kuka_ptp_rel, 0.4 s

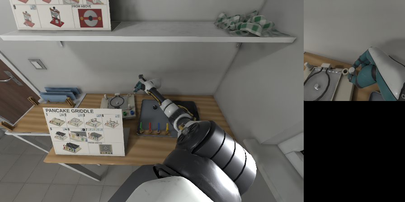R joints 22 37 70 48 -41 43, 602 -491 978, 50 51 -70, 71 -70 1, 6, tips 15 31 124, 16 58 126, 6 45 63, -10 43 56, -22 42 51. Torso joints 452. Base. Head -49 46. Camera 45 -67 1556, 46 -52 -72, -75 -66 0

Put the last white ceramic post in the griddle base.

PTP_REL {A1 11.45, A2 -9.74, A3 -15.65, A4 -15.86, A5 5.18, A6 5.01}
GRIP(0.0)
